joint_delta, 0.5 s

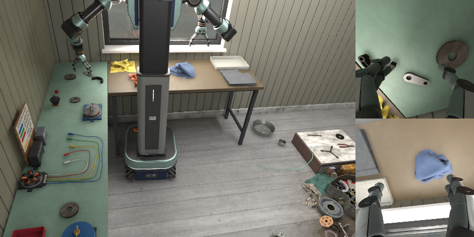R joints -13 52 122 51 -97 -65, 352 -379 271, 0 0 -100, 0 100 0, 126, tips 0 -75 146, 12 74 147, -12 74 147. L joints -32 51 87 52 -57 -115, 240 521 69, -1 -1 -100, 37 93 -1, 99, tips 0 58 145, 12 -58 146, -12 -58 146. Torso joints 821. Base. Camera -1679 84 1123, 78 -14 -61, -11 -99 8

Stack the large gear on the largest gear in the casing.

L651493270570483225499t500500500i500500500m500500500 B500500500
